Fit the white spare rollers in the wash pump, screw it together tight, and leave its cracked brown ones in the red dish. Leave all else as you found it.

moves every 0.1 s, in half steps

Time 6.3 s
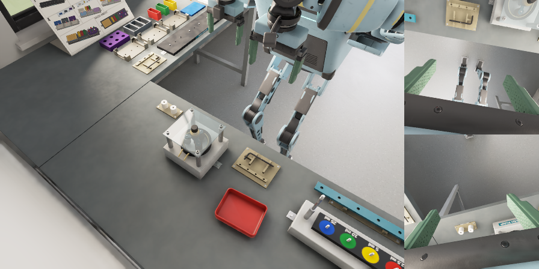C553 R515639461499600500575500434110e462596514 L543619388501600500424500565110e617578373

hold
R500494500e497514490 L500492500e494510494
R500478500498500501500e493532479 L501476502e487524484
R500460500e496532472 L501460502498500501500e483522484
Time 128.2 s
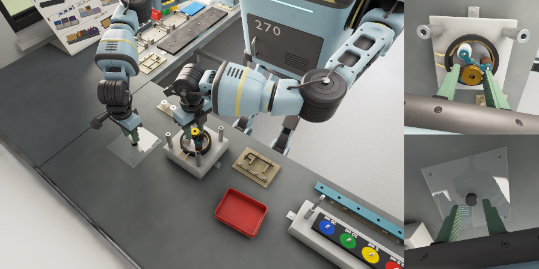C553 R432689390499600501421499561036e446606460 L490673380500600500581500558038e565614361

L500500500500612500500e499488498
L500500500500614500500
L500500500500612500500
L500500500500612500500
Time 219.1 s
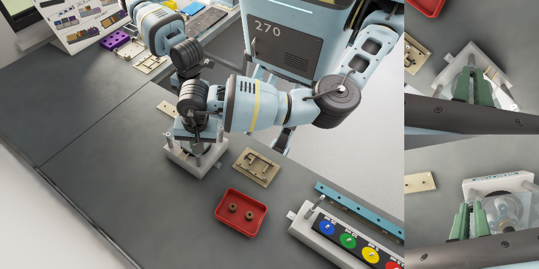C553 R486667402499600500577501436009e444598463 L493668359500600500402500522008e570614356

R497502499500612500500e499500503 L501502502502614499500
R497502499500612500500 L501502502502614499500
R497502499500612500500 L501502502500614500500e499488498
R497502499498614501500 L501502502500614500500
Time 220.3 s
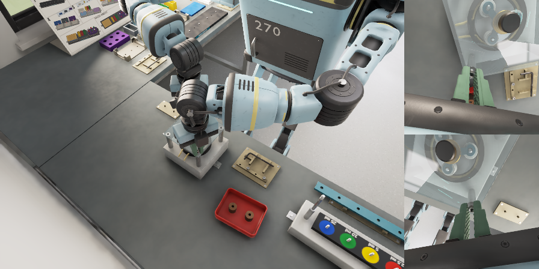C553 R486668402499600500401499512009e444600464 L493668359500600499594500534008e570610356

R499500503500612500500 L501500502500614500500e499492498
R499500503502612499500 L501500502500612500500
R499498503502614499500 L501500502500612500500
R499498503500612500500e500498500 L501500502500614500500
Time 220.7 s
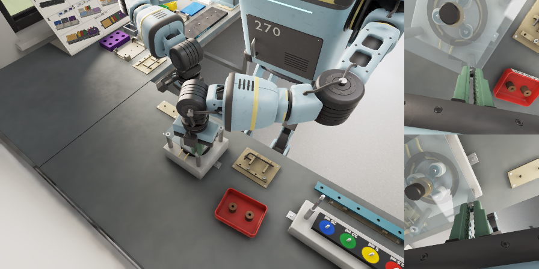C553 R486668402499600500444499583009e443601464 L493668359500600500587500451008e570609355

R501498502500612500500 L501498502500614500500e500492500
R501498502500612500500 L501498502500614500500
R501496502500610500500 L501498502500610500500
R500496500500574500500 L501498502500574500500
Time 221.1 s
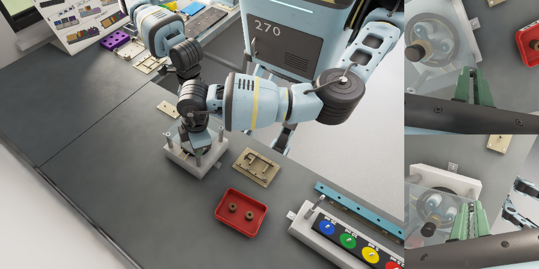C553 R486668402499600500521500598009e444601464 L493668359500600500525500403008e570609355

R500496500500530500500
hold
L501498502500500500500
R500500500
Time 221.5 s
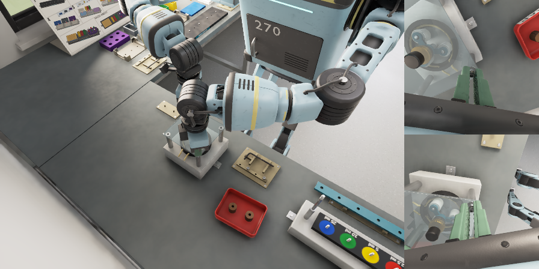C553 R486668402499600500528500596009e443602464 L493668359500600500519500402008e570609355

hold
hold
hold
hold
hold
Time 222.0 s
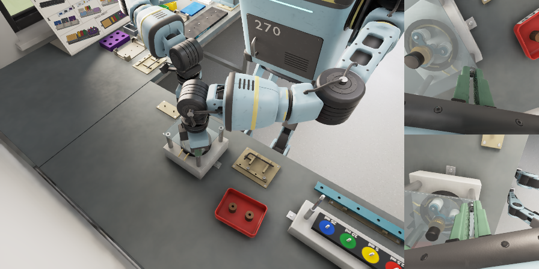C553 R486668402499600500527500596009e444602464 L493668359500600500519500402008e570609355

hold
hold
hold
R500500500500500500510 L501498502502500499510
R500500500500500500507 L501498502502500499508
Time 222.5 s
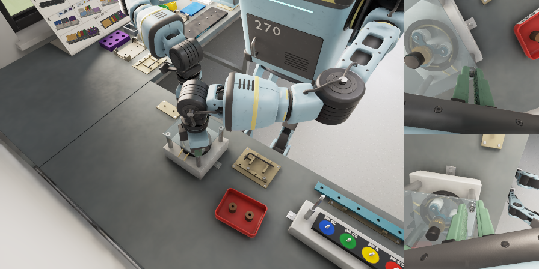C553 R486668402499600500527500596019e443602464 L493668359500600500518500402016e570609355

hold
hold
R500500500500478500500 L500500500500478500500
R500498500500434500500 L500500500500432500500
